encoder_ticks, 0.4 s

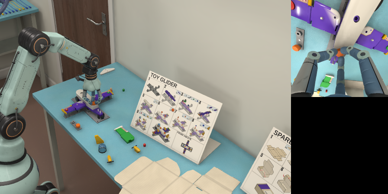R joints -8 13 108 -2 48 18, 429 64 73, 0 0 -100, 99 -14 0, 13, tips 0 -14 145, 15 3 145, -10 11 145. Torso joints 157. Base. Camera -409 -1443 1300, 51 64 -57, 79 -62 0
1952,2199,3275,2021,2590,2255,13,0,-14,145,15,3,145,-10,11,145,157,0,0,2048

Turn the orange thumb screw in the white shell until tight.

1953,2205,3276,2019,2585,2255,21,0,-18,145,20,4,145,-13,14,144,157,0,0,2048
